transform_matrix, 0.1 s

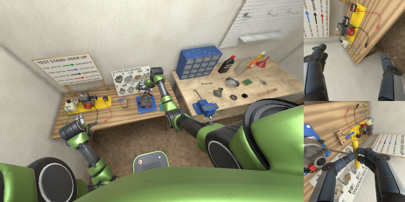R 667 -26 1144, 21 78 -59, 15 57 81, 1, tips 0 -5 143, 12 12 145, -12 13 146. L 424 385 1148, 69 33 -65, -58 -28 -76, 126, tips 0 75 145, 12 -74 147, -12 -74 147. Base. Head -12 58. Camera 98 -13 1834, 52 -11 -85, -21 -98 0
right matrix: -0.966 0.147 0.213 0.667 0.259 0.570 0.780 -0.026 -0.007 0.808 -0.589 1.144; gripper: 0.001; thumb: 0.000 -0.005 0.143; index: 0.012 0.012 0.145; middle: -0.012 0.013 0.146
left matrix: 0.432 -0.582 0.689 0.424 -0.902 -0.280 0.329 0.385 0.001 -0.764 -0.646 1.148; gripper: 0.126; thumb: 0.000 0.075 0.145; index: 0.012 -0.074 0.147; middle: -0.012 -0.074 0.147
base: 0.000 0.000 0.000
head: -0.208 1.014

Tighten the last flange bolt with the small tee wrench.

right matrix: -0.965 0.155 0.212 0.668 0.263 0.571 0.778 -0.026 0.000 0.806 -0.591 1.140; gripper: 0.002; thumb: 0.000 -0.008 0.144; middle: -0.012 0.011 0.145
left matrix: 0.432 -0.582 0.689 0.426 -0.902 -0.280 0.329 0.385 0.002 -0.763 -0.646 1.147
